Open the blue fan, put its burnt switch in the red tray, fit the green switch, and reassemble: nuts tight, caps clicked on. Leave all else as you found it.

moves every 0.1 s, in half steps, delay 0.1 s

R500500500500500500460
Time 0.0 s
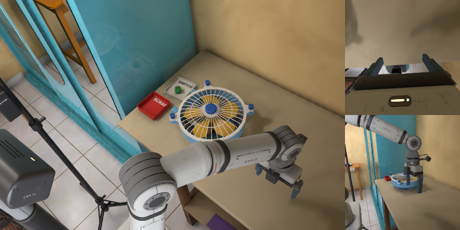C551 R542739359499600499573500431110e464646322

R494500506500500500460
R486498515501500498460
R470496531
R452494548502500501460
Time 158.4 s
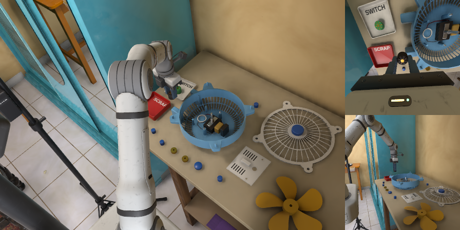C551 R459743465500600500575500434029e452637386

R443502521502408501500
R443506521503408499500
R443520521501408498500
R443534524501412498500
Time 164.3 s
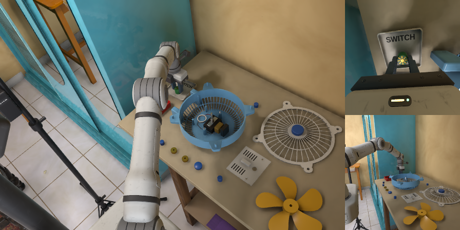C551 R463770495500600500578501437029e455677409

R498488499
R498472499
R502446497500504500500
R506424490500510500500
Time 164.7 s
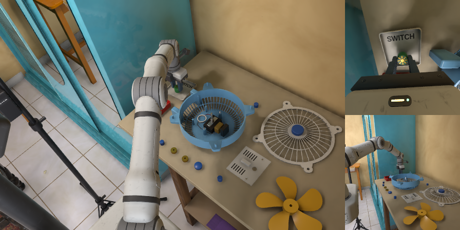C551 R463767495500600500578501437029e455675409

R516412474500526500500
R525412459498546499500
R535428442497566501500
R540450431499578502500
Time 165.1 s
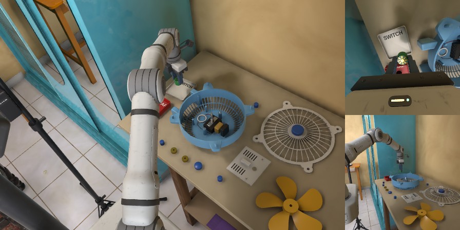C551 R467749489500600500560500420029e456662403

R546472425500584500500
R546486425500586500500
R546496425499586502500
R546500425499586502500
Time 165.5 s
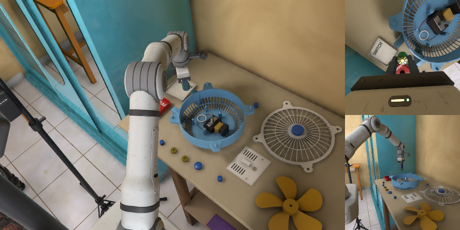C551 R476744473500600501503501400029e460645392

R546504425497586501500
R544508428498582499500
R536516440500568500500
R527522456500550500500
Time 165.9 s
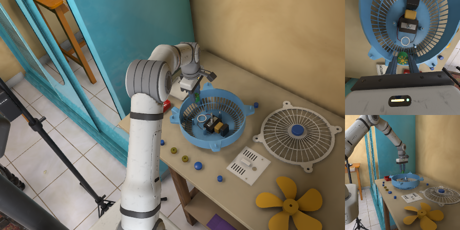C551 R485745458500600500446500416029e464637383

R514526478500528500500
R504526493
R498516499
hold
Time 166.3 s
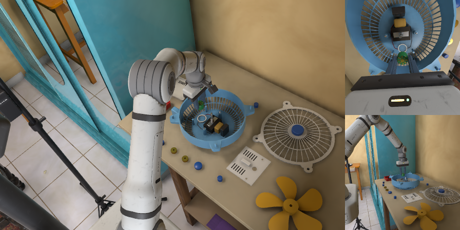C551 R487750453500600500432500427029e466636381

hold
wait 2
R500510500
R500522500
R500540500
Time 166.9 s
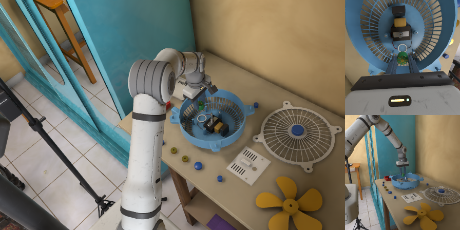C551 R487751454500600500432500427029e466636382

R500550500
R500556500
R500556500
R500548500
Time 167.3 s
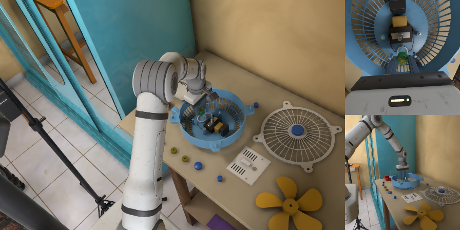C551 R487761454500600500432500427029e467641386

R500536500
R500526500
R500520500
R500510500
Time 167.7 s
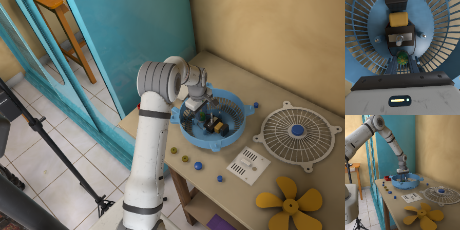C551 R487769454500600500432500427029e468645390

hold
hold
R500512500
R500520500
R500528500
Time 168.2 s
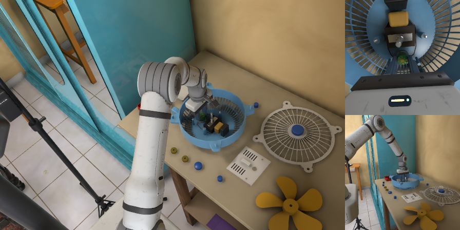C551 R487770454500600501432501427029e468646390

R500536500
hold
hold
R500526500
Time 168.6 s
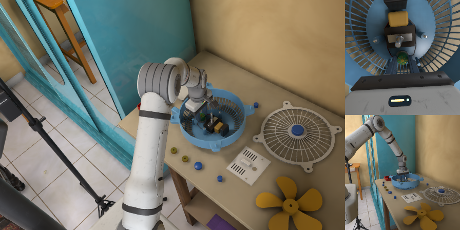C551 R487770454500600501432501427029e468646391

R500516500
R500506500
R500498500
R500496500
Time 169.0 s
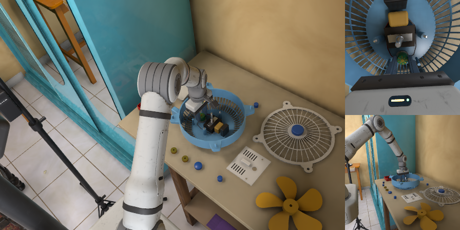C551 R487770454500600501432501427029e468646390

hold
hold
R500496500500500500515
hold
hold
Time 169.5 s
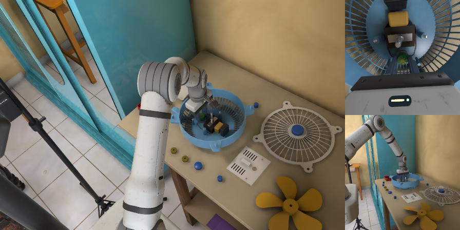C551 R487770454500600501432501427029e468646390

hold
hold
hold
R501494498
R501482498
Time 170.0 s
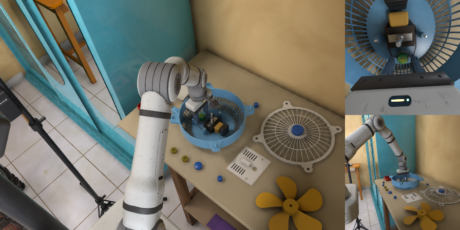C551 R487770454500600501432501427044e468645390

R500460500
R498434499
R498416499
R501410498
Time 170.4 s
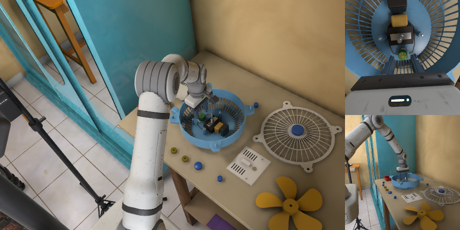C551 R487762454500600501432501427044e467641386

R508426491499500502486
R517456475
R532482456
R547494435
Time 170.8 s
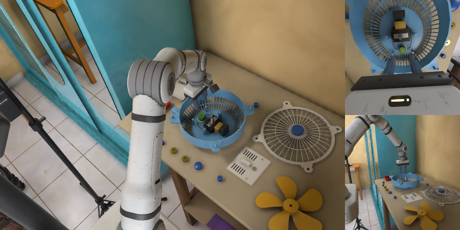C551 R489747451500600501432500427034e466633379

R556498419
R560500413
R563500412
R563500412499500497500
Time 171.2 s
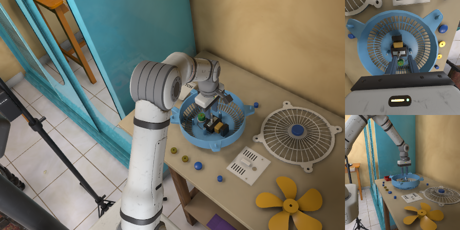C551 R500746436499600501432500427030e471628370

R561502411
R561504411
R563512412
R562520414
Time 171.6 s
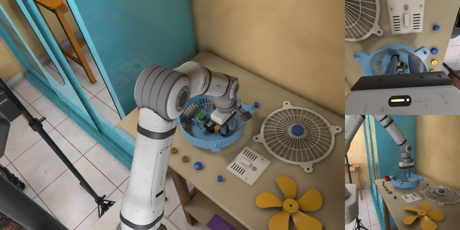C551 R512747417500600501432501427030e476623360

R554534423
R543548437498502499500
R530552458
R515542479
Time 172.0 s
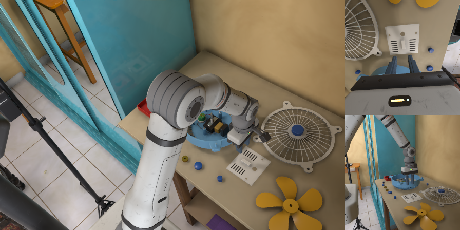C551 R523753400500600501432500427030e483623355

R504526493
hold
hold
hold
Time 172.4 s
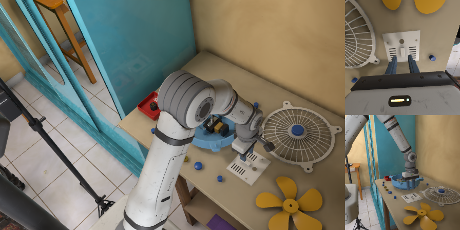C551 R525760398500600500431500427030e487626357

R500514500
R500530500
R500550500
R502558501
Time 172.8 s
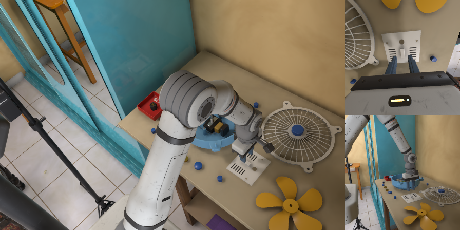C551 R525763398500600500431500427030e488628359

R500552500
R500536500
R498518499
hold
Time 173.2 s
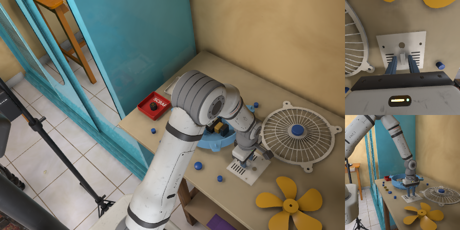C551 R525773398500600500431500427030e493634364

hold
R500498500500500500470
hold
hold
hold
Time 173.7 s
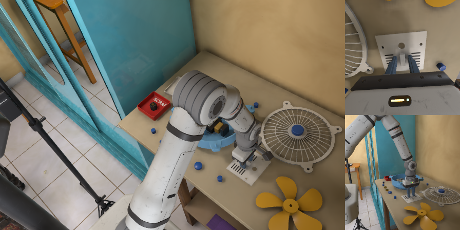C551 R525774398500600500431500427029e493634364

hold
hold
R501498498
R500486500
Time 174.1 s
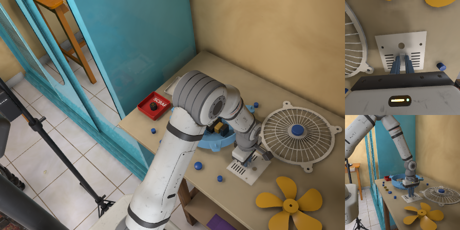C551 R525774398500600500431500427013e493634364

R500470500
R496442502
R495418504
R490402513
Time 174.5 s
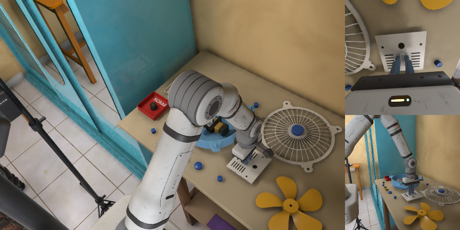C551 R525767398500600500431500427013e490630361

R485396521
R476400535
R469408547
R457424563
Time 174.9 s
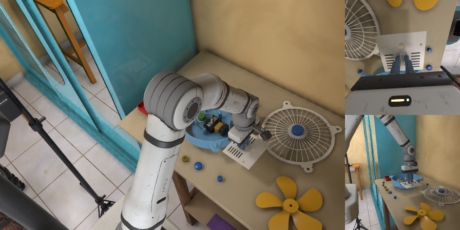C551 R522746402501600500431501427013e480621353

R449442576
R442464584
R440482590
R439496592
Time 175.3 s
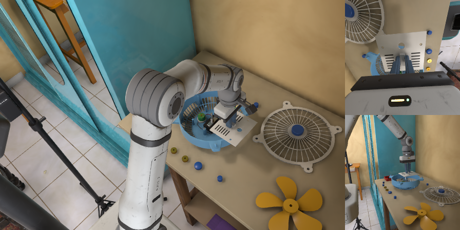C551 R512734417501600500431500427013e472619355

R438506591501498503500
R438516591
R441526586
R451544573
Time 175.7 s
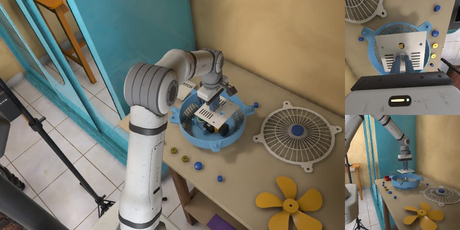C551 R500734437500600499432499427013e469624366

R463556557
R479550534
R492536514
R497516501
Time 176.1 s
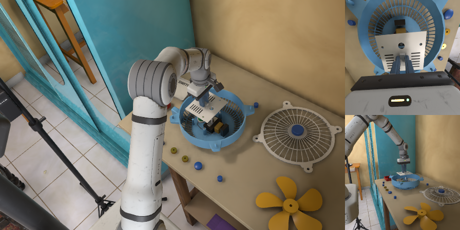C551 R492745449500600499432499427013e467632377

R499506497
hold
hold
hold
R500508500
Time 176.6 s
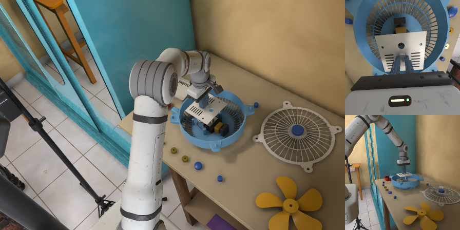C551 R492747450500600500432500427013e468633378

R500520500
R500536500
R499546502
R499548502
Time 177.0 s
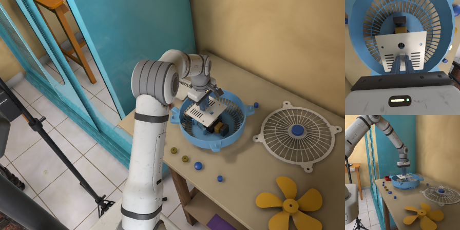C551 R492752450500600500432500427013e468635380

R499542502
R500534500
R500526500
R501522498
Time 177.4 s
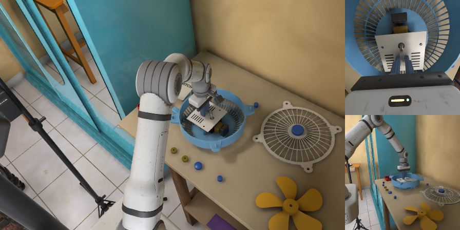C551 R491761450500600500432500427013e469639384

R501516498
R500508500
hold
hold
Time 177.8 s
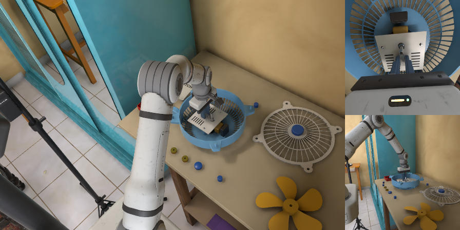C551 R492764450500600500432500427013e470641386

R498502499500500500517
hold
hold
hold
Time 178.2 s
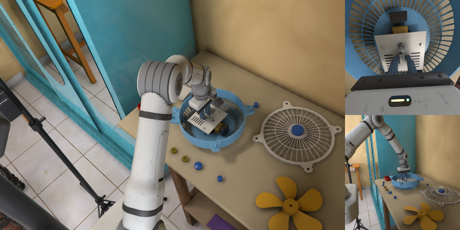C551 R491764450500600500432500427027e470641386

hold
hold
R500492500
R500478500
R500456500
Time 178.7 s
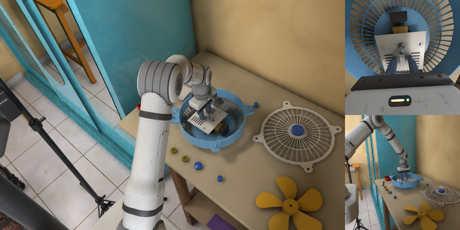C551 R491763450500600500432500427030e470641386

R500432500
R497428493500496500507
R492442486500486500500
R484464469500468500500
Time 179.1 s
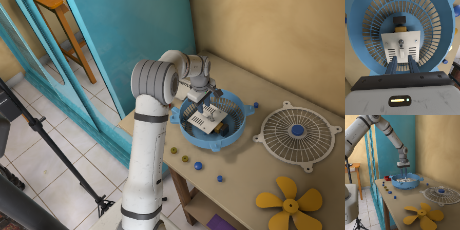C551 R491750449500600500434500425030e468635380

R473484448500446500500
R464496429500428500500
R458500418498416499500
R456502415498412499500
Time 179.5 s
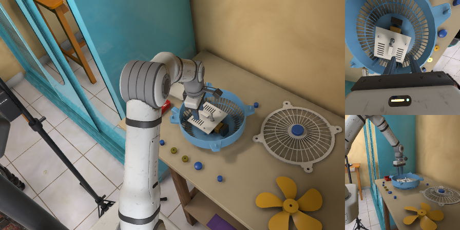C551 R485747437500600500470500405037e464627372

R457502413500410500500
R457508413500410500500
R455516412498410499500
R459534421498416499500
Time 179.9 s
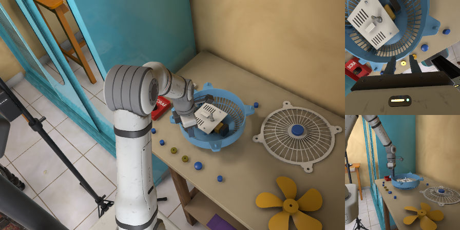C551 R475748419500600501535501406037e459620362

R465552434500430500500
R476558455500452500500
R489546477498476499500
R497528493498492499500
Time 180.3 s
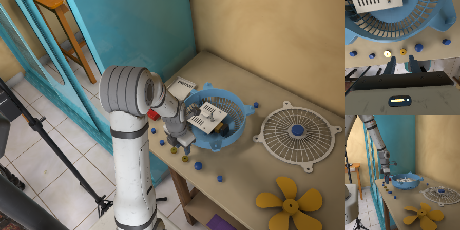C551 R469759407500600501572500430037e457619361

hold
R500502500
hold
hold
R500512500
